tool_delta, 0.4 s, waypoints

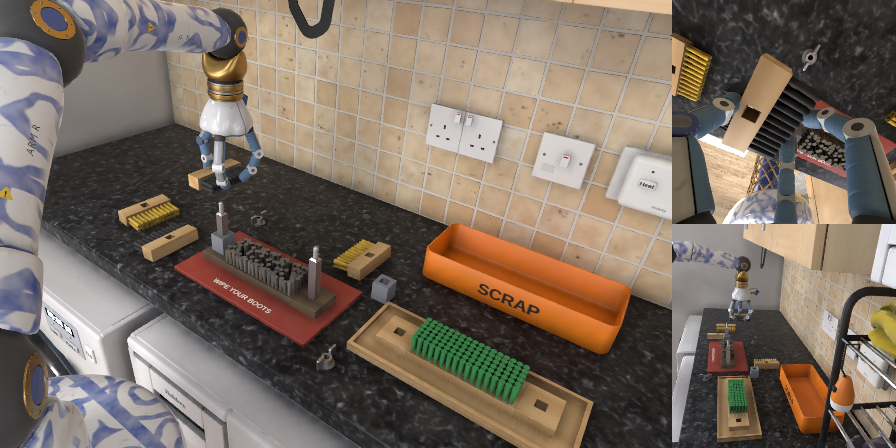R -178 391 808, -3 100 2, 80 4 -60, 58, tips 0 -55 146, 20 18 145, -23 18 145. Base. Camera 526, 3 51 86, 100 -6 0

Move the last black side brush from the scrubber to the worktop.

R528456562498501498486t500515498i495489497m504493498 B500500500
